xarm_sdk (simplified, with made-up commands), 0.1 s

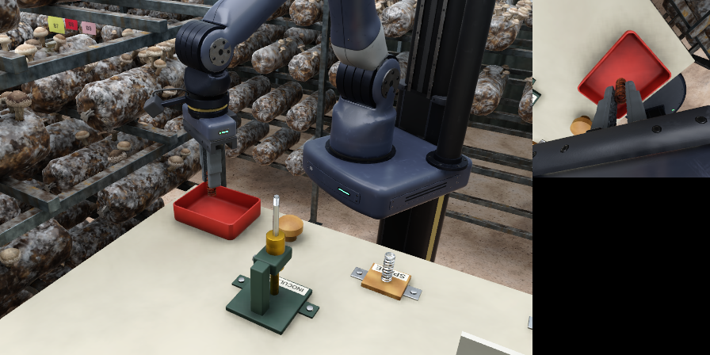R 488 92 88, 0 -1 -100, -2 -100 1, 15. Camera 790 758 492, -46 -74 -49, -85 52 1
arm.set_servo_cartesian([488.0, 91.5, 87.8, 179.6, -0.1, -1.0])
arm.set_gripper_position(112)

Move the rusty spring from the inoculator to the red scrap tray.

arm.set_servo_cartesian([487.1, 91.8, 77.4, 179.6, 0.0, -1.0])
arm.set_gripper_position(0)
